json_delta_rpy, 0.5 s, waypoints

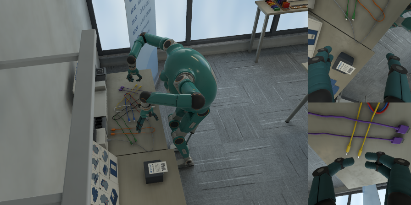R 379 -249 821, -4 -8 -100, 96 -28 -1, 22, tips 0 -20 129, 12 19 130, -12 19 130. L 332 423 995, 1 1 -100, -86 -51 -1, 126, tips 0 75 145, 12 -74 147, -12 -74 147. Base. Camera 378 1618 2312, -6 -72 -69, -99 13 -5

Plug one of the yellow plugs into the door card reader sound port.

{"right": {"position": {"x": -18.2, "y": 1.6, "z": -23.2}, "rotation": {"roll": -1.1, "pitch": -0.3, "yaw": -21.1}, "thumb": {"thumb_x": 0.0, "thumb_y": 0.2, "thumb_z": -0.4}, "index": {"index_x": 0.0, "index_y": 0.4, "index_z": -0.2}, "middle": {"middle_x": 0.0, "middle_y": -0.5, "middle_z": 0.0}}, "left": {"position": {"x": -0.1, "y": 0.1, "z": -0.3}}, "base": {"forward": 0.1, "left": 0.0, "turn_left": 0.0}}
